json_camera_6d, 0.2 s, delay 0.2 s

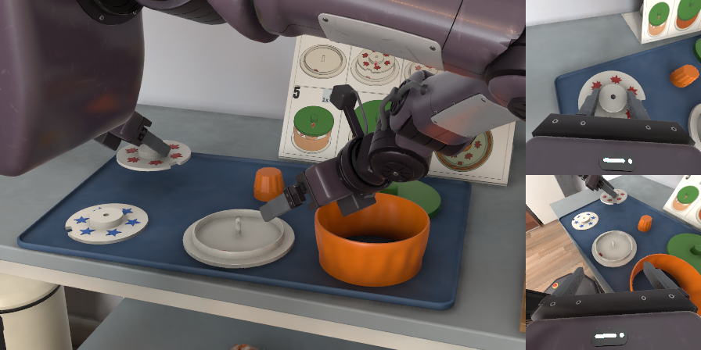R 55 31 1053, -48 31 82, 79 -26 56, 110. L -194 -53 1392, 51 38 77, 73 28 -62, 50. Base. Camera 599, -2 -91 -41
{"right": {"position": [0.055, 0.031, 1.053], "rotation": [-0.391, -0.913, 0.117, 0.786, -0.265, 0.558], "gripper": 0.110}, "left": {"position": [-0.194, -0.053, 1.392], "rotation": [0.450, -0.882, 0.137, 0.733, 0.278, -0.622], "gripper": 0.050}, "base": [0.000, 0.000, 0.000]}

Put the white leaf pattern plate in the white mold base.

{"right": {"position": [0.056, 0.031, 1.053], "rotation": [-0.391, -0.913, 0.118, 0.786, -0.264, 0.558], "gripper": 0.110}, "left": {"position": [-0.146, -0.040, 1.329], "rotation": [0.576, -0.817, -0.009, 0.497, 0.359, -0.790], "gripper": 0.040}, "base": [0.000, 0.000, 0.000]}
